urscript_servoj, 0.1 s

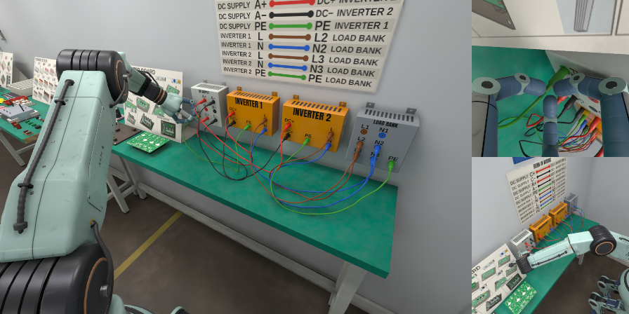R joints -44 49 58 -56 66 125, 599 354 121, 58 -37 -72, 32 -71 62, 12, tips 0 -15 132, 11 6 131, -12 7 132. Torso joints 189. Camera -2 -275 519, 66 48 -58, 55 -84 -6
servoj([-0.7609, 0.8489, 1.0046, -0.9776, 1.1465, 2.1819])
rq_move(234)
set_thumb([0.000, -0.015, 0.132])
set_index([0.011, 0.006, 0.131])
set_middle([-0.012, 0.007, 0.132])
set_torso([0.189])

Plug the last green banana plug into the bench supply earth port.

servoj([-0.7747, 0.8093, 1.0543, -0.9799, 1.1524, 2.1999])
rq_move(223)
set_thumb([0.000, -0.017, 0.132])
set_index([0.015, 0.009, 0.133])
set_middle([-0.014, 0.008, 0.132])
